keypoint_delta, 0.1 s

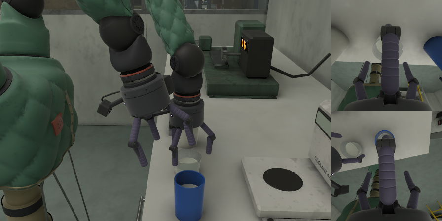R -3 318 520, 30 95 -6, 28 -15 -95, 102. L 49 420 664, 1 100 0, 49 0 -87, 102. Camera 476, 0 41 91, 100 1 0

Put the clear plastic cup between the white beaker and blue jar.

R500500500 L471447514500499500500499500
